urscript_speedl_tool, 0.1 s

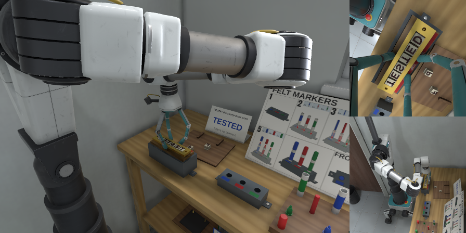R -32 480 698, 0 100 -2, 68 1 73, 49, tips 0 -37 200, 22 15 199, -25 14 199. Camera 568, -2 47 88, 100 5 0

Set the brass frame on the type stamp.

speedl(in_tool([0.000, 0.000, 0.000, 0.00, 0.00, 0.00]), a=5)
rq_move(175)
set_thumb([0.000, -0.016, 0.000])
set_index([0.019, 0.008, 0.000])
set_middle([-0.015, 0.008, 0.000])
